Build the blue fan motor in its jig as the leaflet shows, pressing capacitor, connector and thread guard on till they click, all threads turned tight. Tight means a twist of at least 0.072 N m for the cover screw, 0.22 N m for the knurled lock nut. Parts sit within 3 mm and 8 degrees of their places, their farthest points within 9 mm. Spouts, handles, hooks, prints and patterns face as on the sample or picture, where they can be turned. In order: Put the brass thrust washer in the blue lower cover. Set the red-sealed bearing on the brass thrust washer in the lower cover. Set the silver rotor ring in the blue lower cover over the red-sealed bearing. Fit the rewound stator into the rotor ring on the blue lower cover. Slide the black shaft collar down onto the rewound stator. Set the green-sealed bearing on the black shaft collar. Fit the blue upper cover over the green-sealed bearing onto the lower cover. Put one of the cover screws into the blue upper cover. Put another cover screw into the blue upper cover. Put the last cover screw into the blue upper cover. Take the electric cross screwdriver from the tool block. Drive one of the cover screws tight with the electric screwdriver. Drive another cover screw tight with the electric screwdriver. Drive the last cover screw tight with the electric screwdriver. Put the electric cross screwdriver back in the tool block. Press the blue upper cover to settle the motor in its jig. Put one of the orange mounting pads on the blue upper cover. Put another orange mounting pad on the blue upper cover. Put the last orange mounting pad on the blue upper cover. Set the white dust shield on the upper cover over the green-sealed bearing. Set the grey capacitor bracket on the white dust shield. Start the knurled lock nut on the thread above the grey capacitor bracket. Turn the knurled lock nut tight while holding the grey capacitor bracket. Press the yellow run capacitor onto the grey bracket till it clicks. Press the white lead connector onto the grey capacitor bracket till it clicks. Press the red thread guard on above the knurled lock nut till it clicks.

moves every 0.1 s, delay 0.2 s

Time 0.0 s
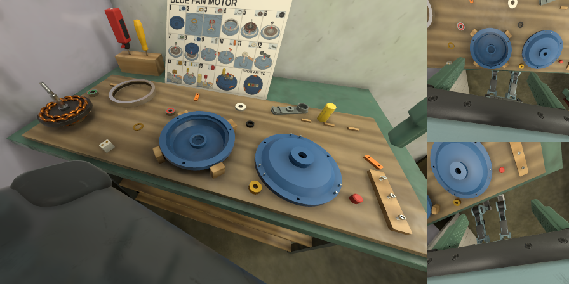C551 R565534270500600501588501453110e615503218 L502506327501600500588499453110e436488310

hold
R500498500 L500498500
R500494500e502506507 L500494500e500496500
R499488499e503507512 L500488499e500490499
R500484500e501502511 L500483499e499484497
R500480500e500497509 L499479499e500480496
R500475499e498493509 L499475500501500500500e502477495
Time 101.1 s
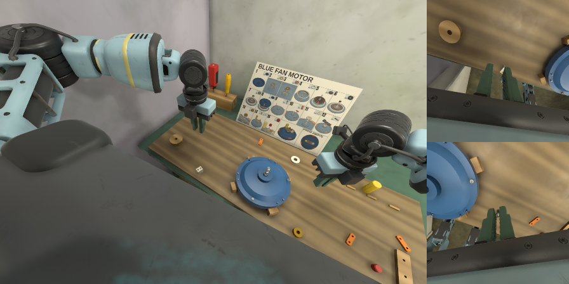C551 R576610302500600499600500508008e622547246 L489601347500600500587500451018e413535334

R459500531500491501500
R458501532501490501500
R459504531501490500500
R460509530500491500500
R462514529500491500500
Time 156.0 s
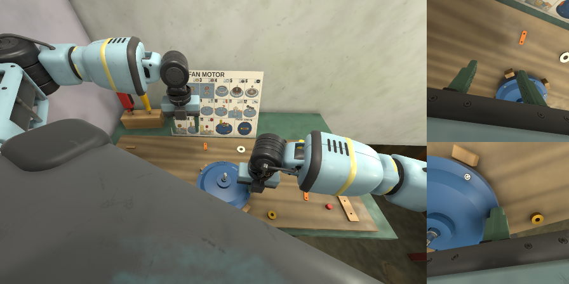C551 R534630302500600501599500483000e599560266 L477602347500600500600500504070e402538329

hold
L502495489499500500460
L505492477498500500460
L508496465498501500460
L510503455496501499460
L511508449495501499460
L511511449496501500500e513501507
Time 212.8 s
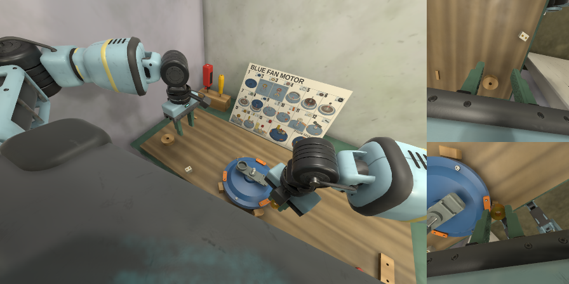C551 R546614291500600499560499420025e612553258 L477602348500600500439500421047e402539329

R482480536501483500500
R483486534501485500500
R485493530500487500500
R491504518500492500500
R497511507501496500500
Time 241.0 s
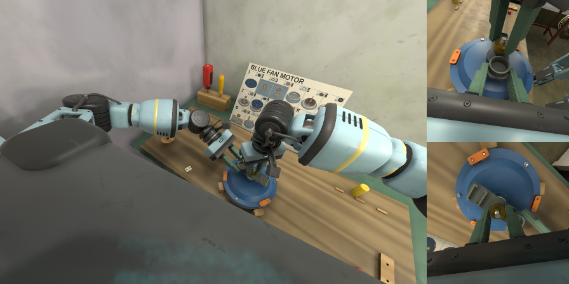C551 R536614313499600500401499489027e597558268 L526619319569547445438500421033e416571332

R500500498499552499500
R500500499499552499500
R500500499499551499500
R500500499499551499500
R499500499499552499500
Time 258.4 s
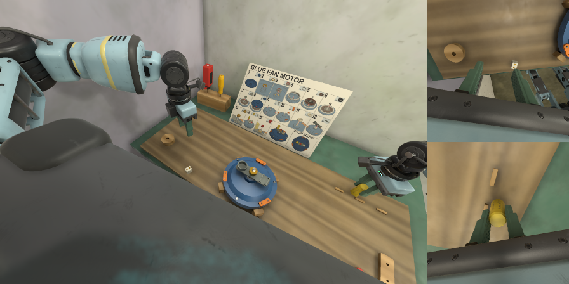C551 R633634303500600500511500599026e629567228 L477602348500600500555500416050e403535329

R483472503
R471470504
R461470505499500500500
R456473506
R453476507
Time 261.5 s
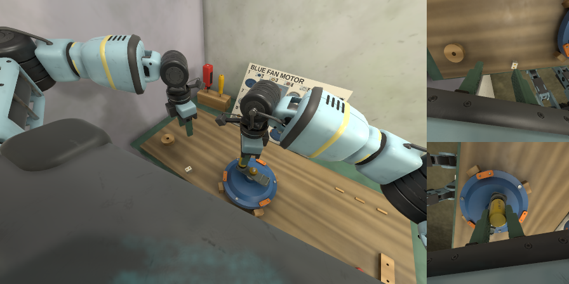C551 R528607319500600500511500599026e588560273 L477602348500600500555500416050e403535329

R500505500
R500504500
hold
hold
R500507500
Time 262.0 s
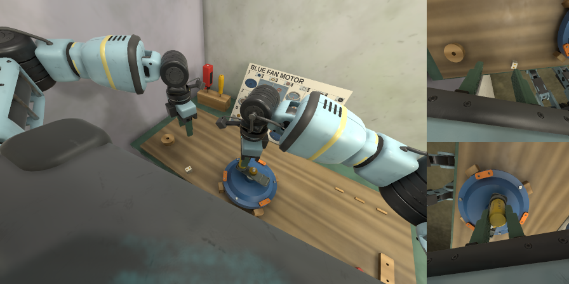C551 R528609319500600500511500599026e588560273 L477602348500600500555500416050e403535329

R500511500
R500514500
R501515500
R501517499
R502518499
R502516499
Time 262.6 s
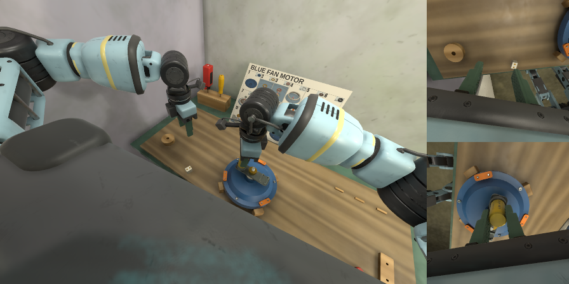C550 R528611320499600501511499599026e588562273 L477602348500600500555500416050e403535330

hold
hold
R502508499
R502502499
R502499499
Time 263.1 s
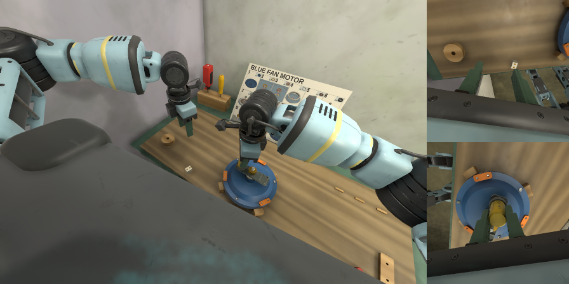C550 R527612320499600501511499599026e587562273 L477602348500600500555500416050e403535330

R502498499
hold
hold
R502498499
hold
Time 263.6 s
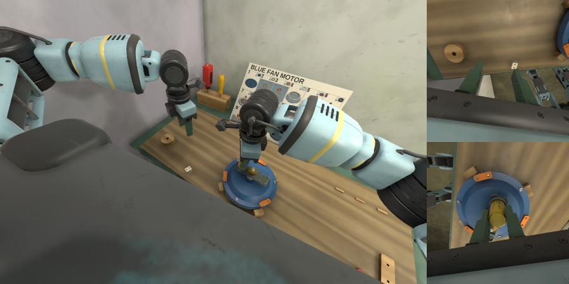C551 R527611319499600501511500599026e588562272 L477602348500600500555500416050e403535329

R501498499499500499510 L500502499499500500483
L500507492500499500500
R501496499 L500514484500498500500
R500488499 L499525478500498501500
R502478498 L499534474500497500500
R510473492500502499500 L500539472500497500500e503512503
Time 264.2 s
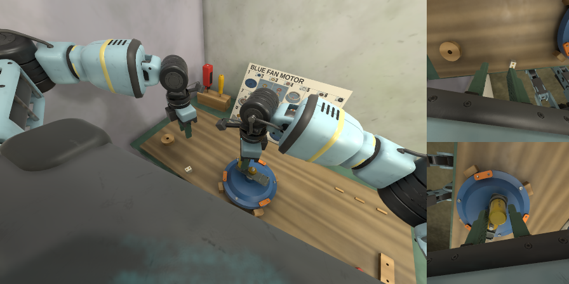C551 R528610319499600500511500599036e588560273 L477606344500600500557500418033e402537329

R519475483500504499497 L500539474500497500500e505512504
R530487474500506500500 L500537478500497500500e506514504
R537500467499507500500 L500533483500497500500e504515503
R539507465499507500500 L500525489500498500500e505511503
R539510465499507500500 L500517494e504507502
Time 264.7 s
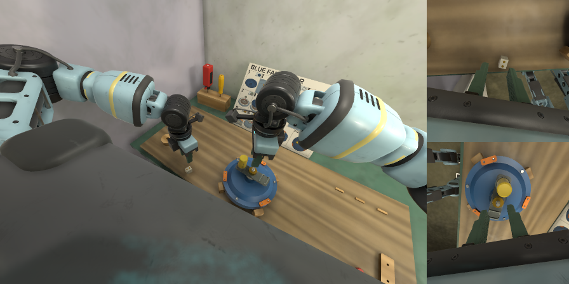C551 R538599310500600500518499598033e601557266 L477627330500600500561500421033e405545331

R538512465499507500500 L499509498e502504501
R538512465500507500500 L500502500
R538515465500507500500
R538514466500507500500
R537515466499507500500
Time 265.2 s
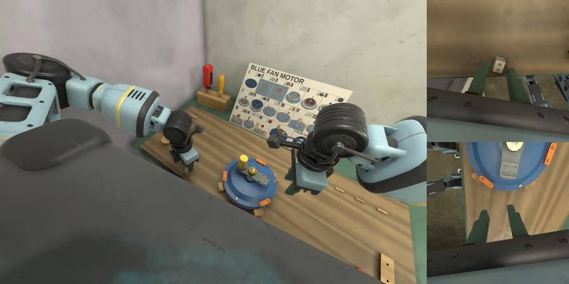C551 R558605290500600500531500595033e622562244 L477633328500600500562500422033e406547332

R537516466499507500500e524500449
R537517466499508500500
R536518467499507500500
R536519468500507500500
R536521467500507500500
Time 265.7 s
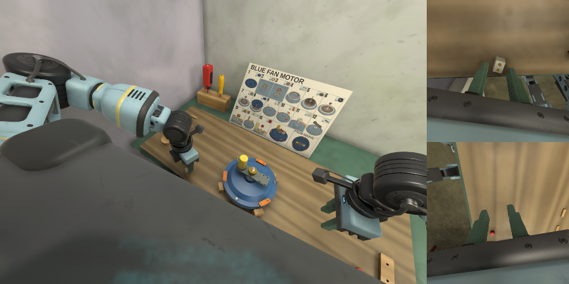C551 R577613273500600500543500590033e632563221 L477633328500600500562500422033e406547332

R535523468500507500500
R534525469500507499500
R528526474500507499500
R521527480500506500500
R512524489
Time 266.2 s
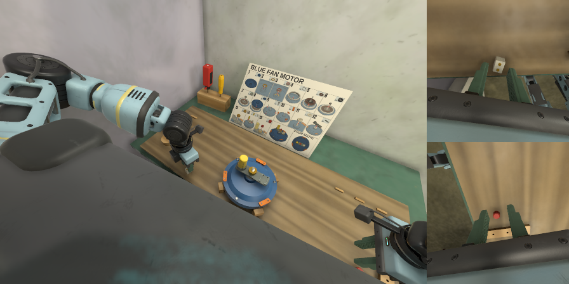C551 R597626253500600500556500583033e636560187 L477633328500600500562500422033e406547332

R505518496500501500500
R501510500
hold
R499500500
hold
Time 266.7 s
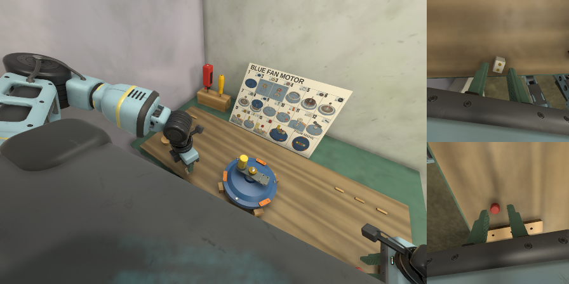C551 R602636249500600500559500581033e635561183 L477633328500600500562500422033e406547332

hold
hold
L501503499500503500500
L501505499500506500500
L501508499
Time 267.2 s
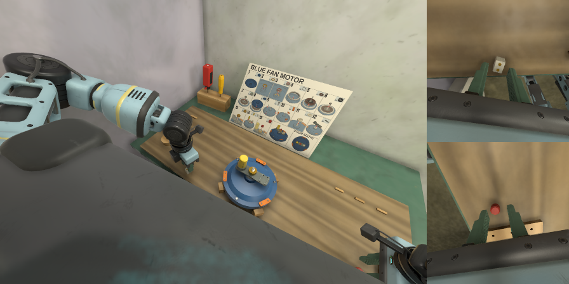C551 R602636249500600500559500581033e635561183 L477634328500600500561500421033e406547332

L500511500
L500512500
L500510500
hold
L500501500
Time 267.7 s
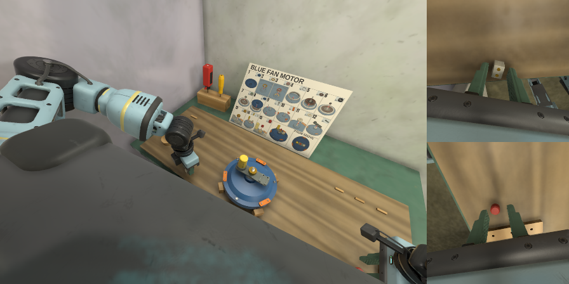C551 R602635249500600500559500581033e635561183 L477638328500600500558500419033e407549332

L501500500500500500467
hold
L500500500
hold
hold
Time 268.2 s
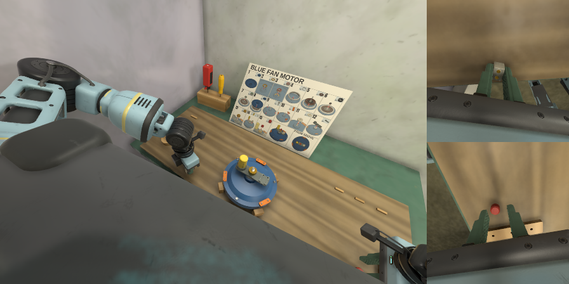C551 R602635249500600500559500581033e635561183 L477639328500600500558500419017e408550333

hold
L500490500
L502478500500499500500
L507465498500497500500
L513458496500496500500e504479502
L521455494500496500500
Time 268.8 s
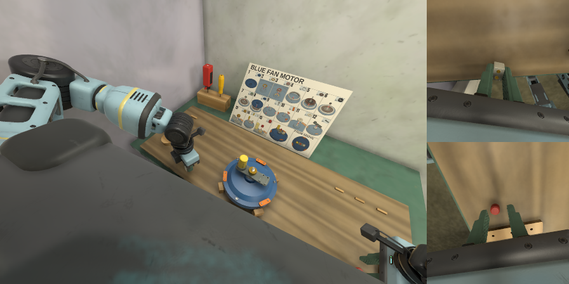C551 R602635249500600500559500581033e635561183 L478630327500600500560500420017e407546332

L529457491499495500500
L534461489499495500500
L538466488500495500500
L543470488500495500500e545479509
L545474486500495500500
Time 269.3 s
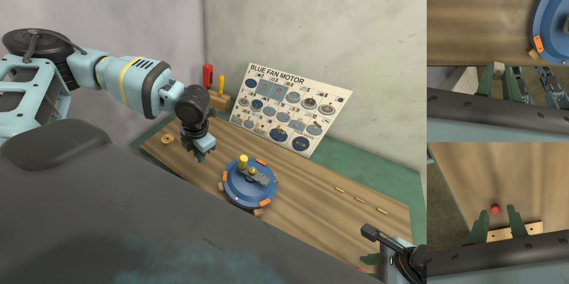C551 R602635249500600500559500581033e635561183 L494607322500600500567499426017e420535336

L547478485500495500500
L548483485500495500500
L549490485500496500500e552491498
L551495485500496499500e553494494
L550504485500495499500e551502492
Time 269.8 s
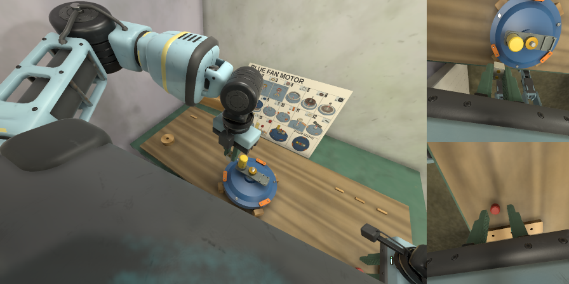C551 R602635249500600500559500581033e635561183 L518597314500600499573500432017e442528338

L547514485500495499500e549508491
L535526489500496500500
L523532493500496500500
L511528497
L503520499501499499500
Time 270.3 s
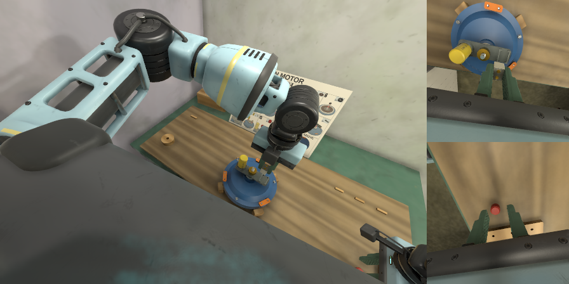C551 R602636249500600500559500581033e635561183 L542606306499600499579500439017e472532333

L500511500
L499504500
hold
hold
hold
L500502500
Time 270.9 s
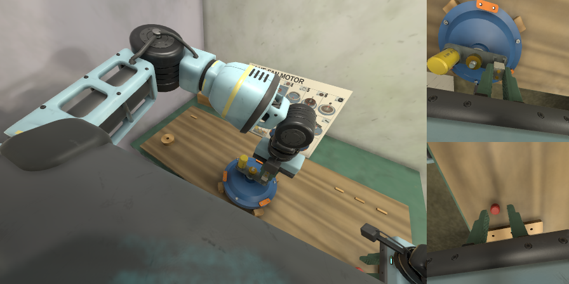C551 R602635249500600500559500581033e635561183 L543612306500600500580500440017e473536333

L501505501
L501506501
L500505500
L500505500
L500505500
L500503500
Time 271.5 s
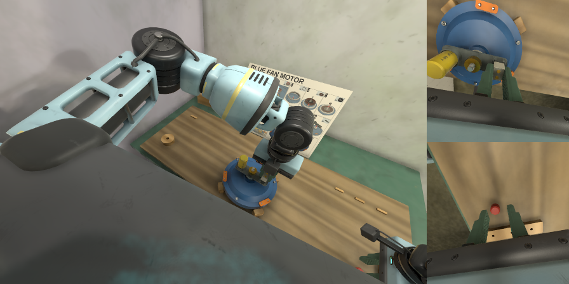C551 R602635249500600500559500581033e635561183 L543614306500600500580500440017e474537333

hold
hold
L500503500
L500506500
L500508500
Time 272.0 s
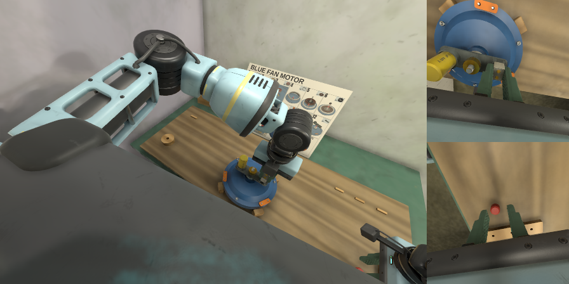C551 R602635249500600500559500581033e635561183 L543616306500600500580500440017e474538333

L499511500
L499513500
L498515501
hold
L498514501
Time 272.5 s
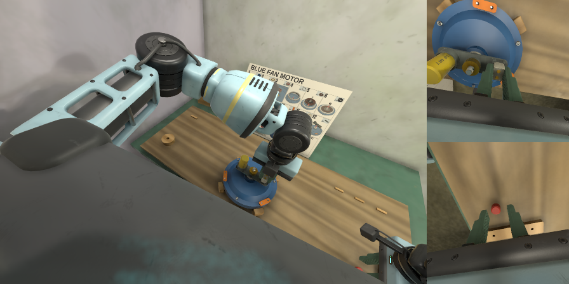C550 R602636249500600500559500581033e635561184 L544616307500600500580500439017e475539334

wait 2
L498508501
L498502501e498497501
L498499501
L498498501
R500499500
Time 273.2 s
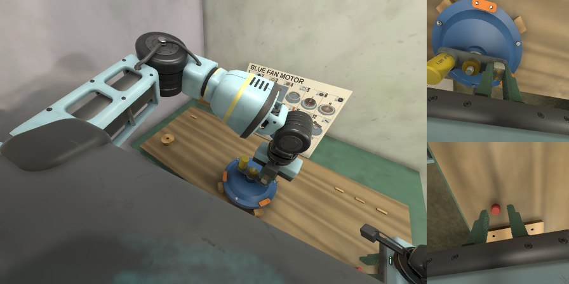C551 R602636249500600500559500581033e635561183 L543616306500600500580500439017e474538333

L499498501
hold
hold
R498502497 L499498501500500501510
R498504495 L499498501500500501509
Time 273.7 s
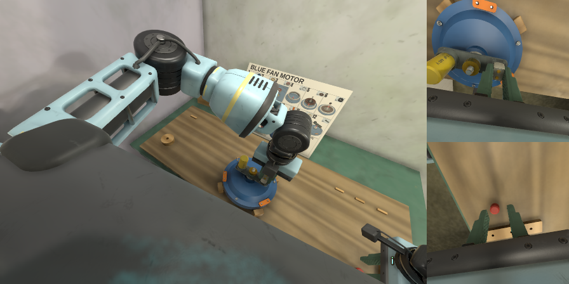C551 R602635249500600500559500581033e635561183 L543616306501600500580499439017e474538333

R498508496 L499499501500500500500
R499512499e500501504
R500513501 L500501500
R501510500
R500507499
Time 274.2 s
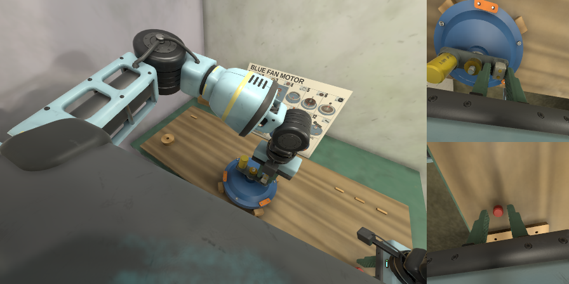C551 R601640248500600500559500581033e635562184 L543616307500600500579500439026e474538333

hold
hold
R500500500499500500467 L500500500
hold
hold
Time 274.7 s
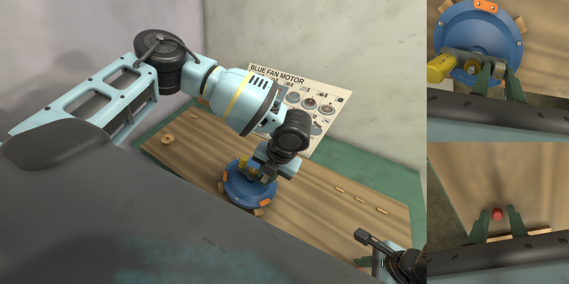C551 R601641248500600500559500581030e635563184 L543616307500600500579500439026e474538333

hold
hold
hold
R498492502 L500493500
R495482505500498500500 L499484500
R487474512500495500500 L495474503
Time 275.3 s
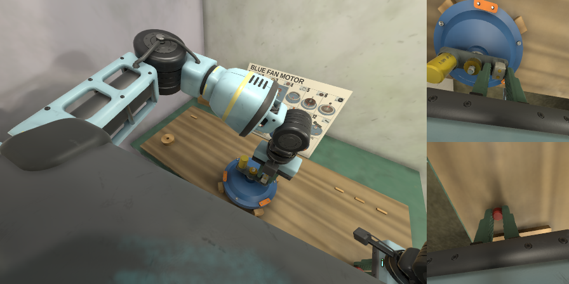C551 R601641248500600499559501581016e635563184 L543615306500600500579500439026e474538333

R478471521500493500500 L489468507
R472472528500492500500 L479469514
R468474531500492500500 L469472520e463482507
R467476532500492500500 L462477524e456485507
R466477533500491500500e493502555 L459482525e453491505
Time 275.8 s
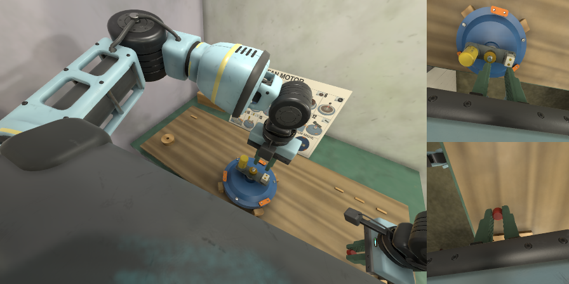C551 R591627259500600500550500587016e636564195 L536600311500600500579500439026e466531335

R466480533500491500500e489499555 L459487525e453496503
R466480533500491500500 L458489526e452498501
R465482533500492500500 L458493526e452502499
R465483534500492500500 L457495526e454503496
R465483534500491501500 L457497527e455504493
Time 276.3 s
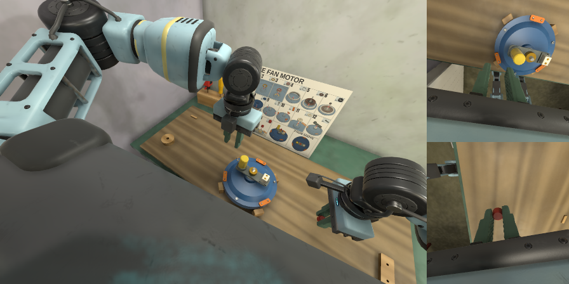C551 R570614279500600500533500594016e629564230 L511591327501600500579499439026e435526337

R464485534500491501500 L457500527e457507491
R464486534501492500500 L458503526e460510490
R464488534501492500500 L458509525e463511489
R464489535500491500500 L461516524e467513489
R465491535500491500500 L468519521500500500500e474513490
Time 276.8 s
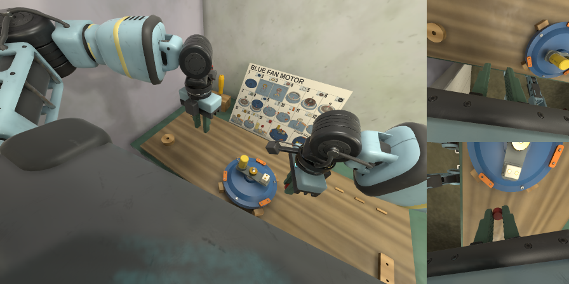C551 R553607296500600500519500598016e616562251 L490592340500600500579499439026e415529334

R468498531501493500500 L479521513
R474504525501494501500 L490519506
R485510515501496501500 L497511502
R495514506501498500500
R500510501
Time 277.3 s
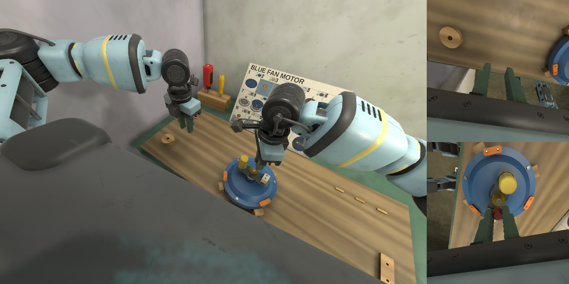C551 R536606314500600500505500600016e597560268 L478602348500600499579499439026e403536329

hold
L500500500
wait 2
R500502498
R500505496
R500507497
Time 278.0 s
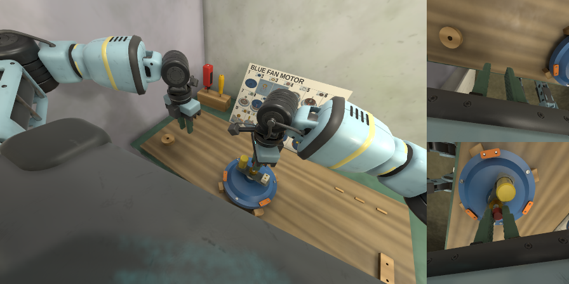C551 R536608314500600500504500600016e596561268 L478602348500600500579500439026e403536330

R500507499
R500507500
R500506501
R500504500
hold
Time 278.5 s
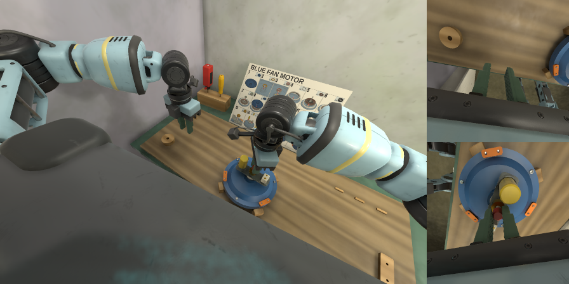C551 R536611313500600500504500600016e597563268 L478602348500600500579500439026e403536330

hold
R500503500
R500507501
R500508501
R500511500
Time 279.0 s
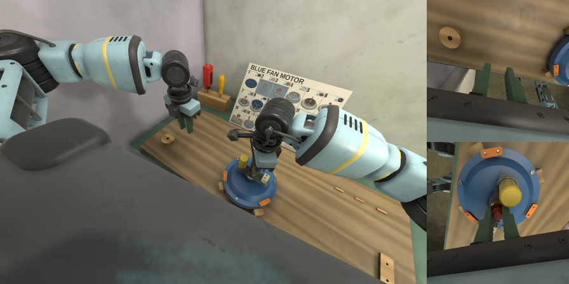C551 R536613313500600500504500600016e597563268 L478602348500600500579500439026e403536330

R500513500
R500515500
hold
hold
hold
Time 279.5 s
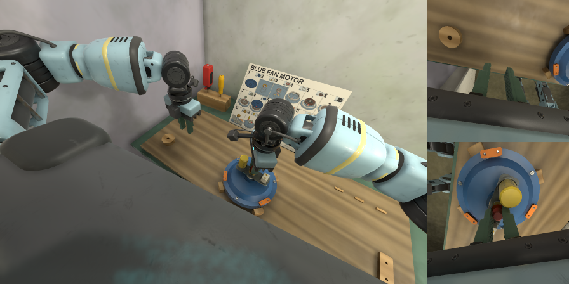C550 R536614314500600501504499600017e596564268 L478602349500600500579500439026e403536330

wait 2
R501507500
R501502500
R501499500
R501498500
R501497500
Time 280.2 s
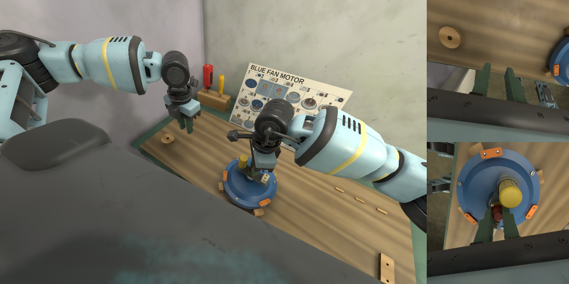C551 R535614313500600500504500600016e596564267 L478602348500600500579500439026e403536329

hold
hold
hold
R501497500499500500510
hold
hold
